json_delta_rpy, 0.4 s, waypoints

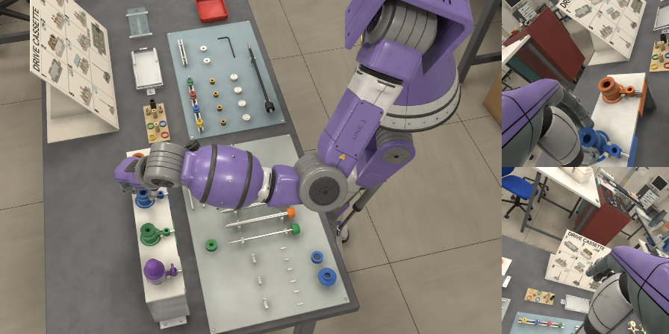R 355 3 479, 0 0 -100, 100 0 0, 96, tips 15 -12 123, 21 106 124, 4 106 125, -13 107 122. L 492 350 154, 0 0 -100, -90 43 0, 27, tips 14 -25 125, 24 -65 125, 6 -67 125, -10 -43 56. Base. Camera 191 944 1141, 6 -57 -82, -99 -11 0

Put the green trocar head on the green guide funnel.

{"right": {"position": {"x": 0.0, "y": -0.1, "z": 0.3}}, "left": {"position": {"x": 0.1, "y": 0.1, "z": -0.1}, "grip": 0.50, "thumb": {"thumb_x": 1.0, "thumb_y": 9.9, "thumb_z": 0.0}, "index": {"index_x": 0.0, "index_y": -12.7, "index_z": 0.1}, "middle": {"middle_x": 0.0, "middle_y": -11.1, "middle_z": 0.1}, "ring": {"ring_x": 0.0, "ring_y": 1.3, "ring_z": 5.5}}, "base": {"forward": -0.1, "left": 0.0, "turn_left": 0.0}}
